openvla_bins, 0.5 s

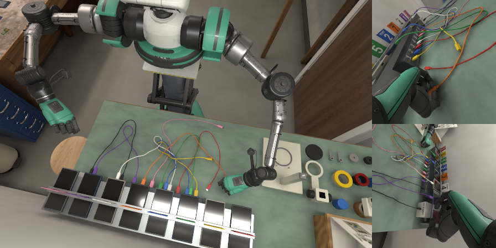R -453 22 734, -22 67 71, 80 54 -26, 15, tips 17 26 106, 18 68 108, 6 43 74, -10 40 66, -22 39 60. L 192 282 874, -2 50 87, 99 -12 9, 0, tips 18 -35 105, 19 -57 107, 7 -44 68, -10 -40 61, -21 -40 55. Base. Camera 909, 0 -42 -91

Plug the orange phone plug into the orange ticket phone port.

128 128 128 128 128 128 39 128 128 128 128 128 128 128 128 128 128 128 128 128 128 128 128 125 122 128 128 128 0 128 128 128 128 128 128 128 128 126 128 127 126 127 128 126 128 128 128
